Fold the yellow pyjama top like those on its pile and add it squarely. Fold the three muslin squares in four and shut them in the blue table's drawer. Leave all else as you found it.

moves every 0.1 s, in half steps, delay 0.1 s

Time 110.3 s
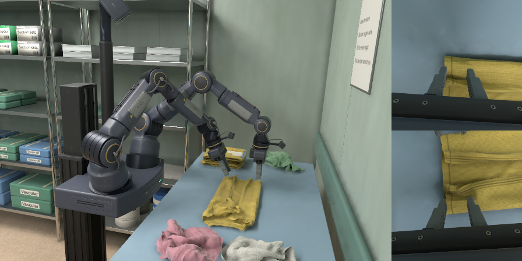C514 R541633592543589488473500404035e460531573 L574633583500600500473500404035e510533602

R494514497500500497506 L495516494500500500506
R494516497 L493518495
R496514498 L493518495499500499500
R496512496 L494514497
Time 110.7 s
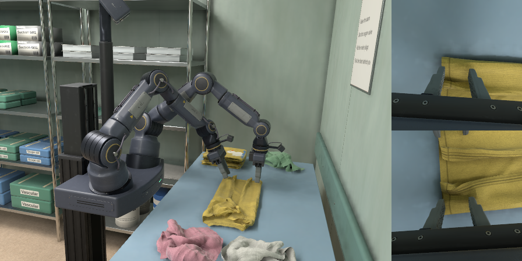C514 R541637592544589488473500404041e460533574 L573637582499600500473500404041e511534601

R496508496 L496508496
R497504497 L497504497
hold
hold
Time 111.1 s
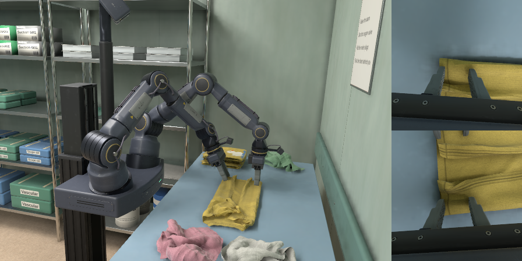C514 R540639591544589488473500404041e461534575 L572640582500600500473500404041e511535601

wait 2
R499502499 L499502499
R501504499 L499506499
R501504499 L497506500
R500504497 L497504500
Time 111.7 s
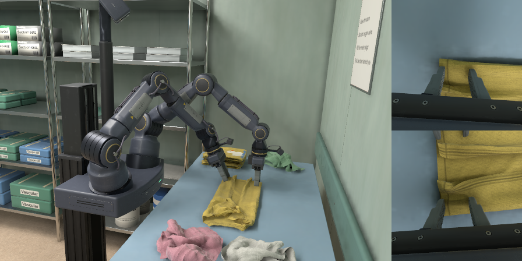C514 R541640591544589488473500404041e461535575 L573641582500600500473500404041e512536601

R500504497 L497504497
R500504497 L497506497
R501504499 L499506499
R501504499
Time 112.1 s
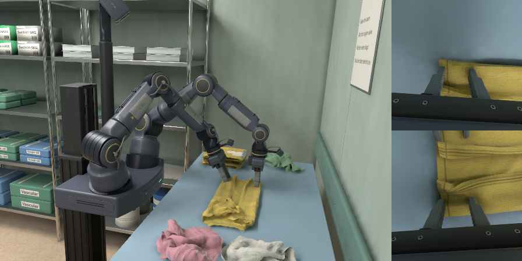C514 R541641591544589488473500404041e462535576 L573642582500600500473500404041e512536601

hold
hold
R497502497500500500493 L496504498500500500493
R497504494 L496504496
R498504491500500500490 L495506491500500500490
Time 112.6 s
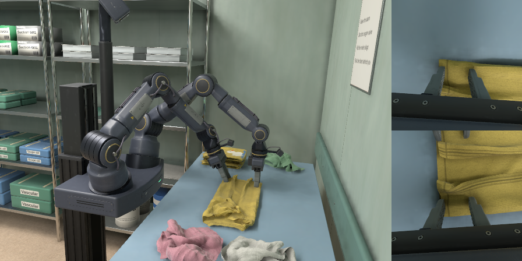C514 R541641591544589488473500404041e462536576 L572642582500600500473500404040e512536600

R498504489500500500492 L495504491500500500493
R496504487500502500490 L495504491499500501490
R495504488 L495506491
R495506488499500501492 L495506491500500500492
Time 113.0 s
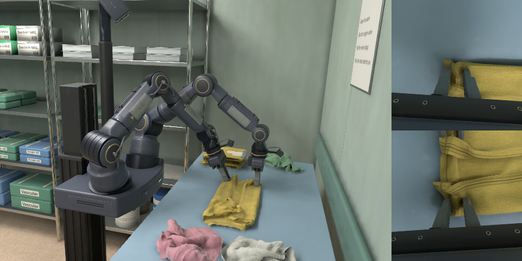C514 R541641589545589488473501404021e462535575 L572642580500600500473500404021e512536600

R495506488 L493504490
R495506488500500500494 L493506490501500501494
R493506487 L493506490
R495506488 L495506491
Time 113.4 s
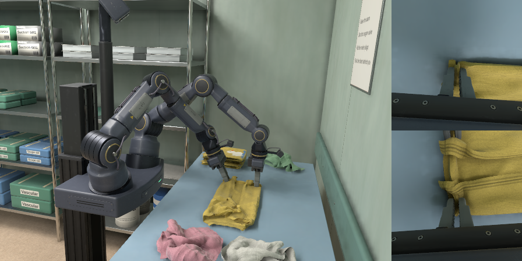C514 R541641588545589488473501404007e462534575 L572642578500600500473500404009e512536599

R496506490 L495506494
L495504494
hold
hold
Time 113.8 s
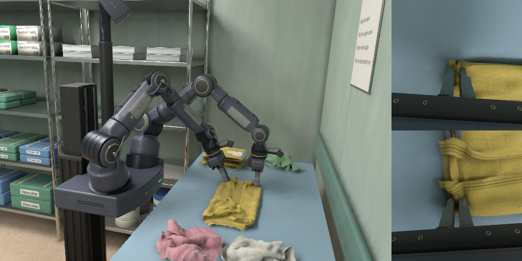C514 R541641587545588488473501404007e462534574 L571642578500600500473500404009e511536598

L496506498
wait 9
R496508496
hold
R496506496
hold
hold
hold
hold
R496508496
hold
hold
R496506496
hold
hold
R496508496
L496504498
hold
R496506496 L496506498
hold
L496506498
hold
R496508496
hold
hold
hold
R496506496
hold
hold
R496508496
hold
hold
hold
R496506496
hold
hold
R496508496
hold
hold
hold
R496506496
hold
hold
R496508496 L496504498
hold
hold
R495496491501500501500 L495494494500500500500
R493484487503500500500 L493482490501500499500
R494468484506498497500 L492466486504500496500
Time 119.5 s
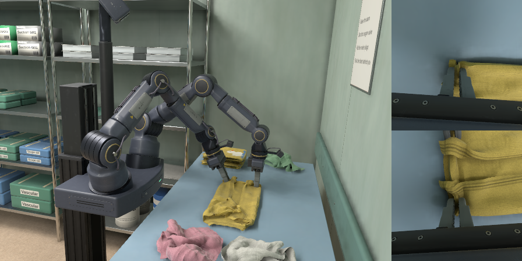C514 R541640586545589489473501404007e461532573 L571641577500600500473500404008e510535597

R492454483509498495500 L492454483506500495500
R491452478512498495495 L491450478506500495500
R491454476510498496500 L491454476506500495500
R490454471507498496500 L491454473506500495500
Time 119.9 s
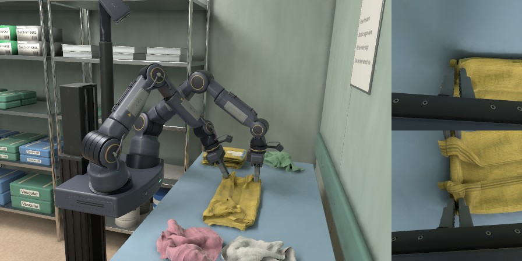C514 R539631582548588496475509404007e458523564 L570631573504600504473505404008e505530594

R490456471506498495500 L490456471504500496500
R488456470506498495500 L488456470503500494500
R489456467507498496500 L487456468503500494500
R489458464506498497500 L487456466504500496500
